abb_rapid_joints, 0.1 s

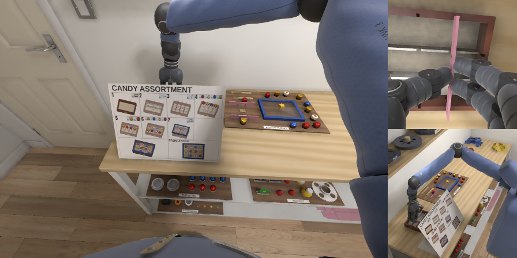R joints 109 4 -107 87 -69 21 80, 760 198 74, -1 11 -99, -10 99 11, 0, tips 0 -11 176, 15 9 178, -15 8 178. Torso joints 520. Base. Camera 135 7 554, 66 8 -75, 11 -99 0
MoveAbsJ [109.1,3.8,-107.2,87.4,-68.5,20.8,79.9], vmax, fine, tool0;
g_MoveTo 0.0;
Set_thumb [0.0,-10.9,175.6];
Set_index [15.2,9.2,177.8];
Set_middle [-15.2,8.2,177.9];
Set_torso [520.2];
Set_base [0.0,0.0,0.0];

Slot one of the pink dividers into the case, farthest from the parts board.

MoveAbsJ [108.8,3.8,-107.4,87.3,-68.3,20.6,79.6], vmax, fine, tool0;
Set_thumb [0.0,6.4,166.6];
Set_index [15.2,-4.0,172.3];
Set_middle [-15.2,-7.3,171.0];
